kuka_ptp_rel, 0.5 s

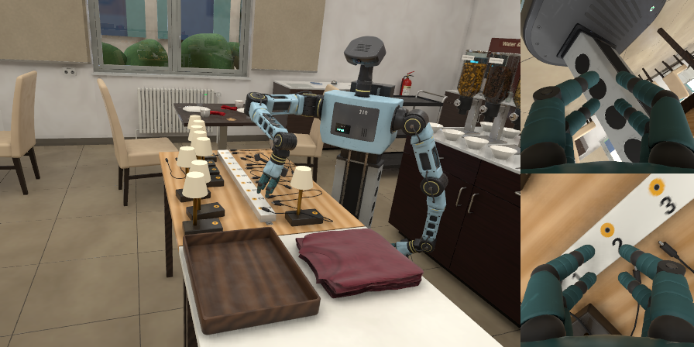R joints 94 38 -106 98 80 -88 -128, 491 -201 879, 6 -27 -96, -99 -16 -1, 26, tips 19 -21 131, 19 21 131, -19 21 131, -19 -21 131. L joints -6 33 -97 32 7 51 -146, -26 224 477, -10 -77 -63, 66 -53 53, 17, tips 19 17 131, 19 -17 131, -19 -16 131, -19 17 131. Torso joints 672. Base. Camera 1684 435 1465, -82 -46 -36, -51 86 7

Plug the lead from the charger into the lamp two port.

R: PTP_REL {A1 1.49, A2 -12.05, A3 -7.10, A4 4.58, A5 -5.22, A6 -12.44, A7 11.05}
L: PTP_REL {A1 0.02, A2 0.21, A3 0.00, A4 0.38, A5 0.00, A6 -0.17, A7 -0.02}
L: GRIP(17.6)
